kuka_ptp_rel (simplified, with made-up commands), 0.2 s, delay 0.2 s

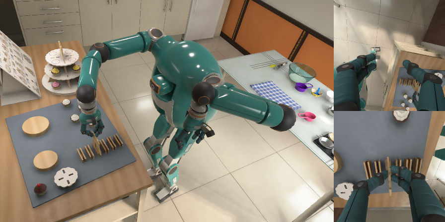R joints 102 23 -74 63 -86 91 63, 523 31 108, -5 0 -100, -100 3 5, 1, tips 0 -9 145, 12 9 146, -12 9 147. L joints 93 113 -54 124 -59 102 39, 295 381 283, 0 1 -100, 100 1 0, 60, tips 0 39 145, 12 -38 147, -12 -38 146. Torso joints 468. Base. Camera 776 746 981, -50 -53 -69, -80 58 13

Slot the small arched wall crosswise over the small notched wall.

R: PTP_REL {A1 4.04, A2 0.47, A3 1.71, A4 -2.31, A5 2.28, A6 3.97, A7 -0.94}
R: GRIP(0.0)
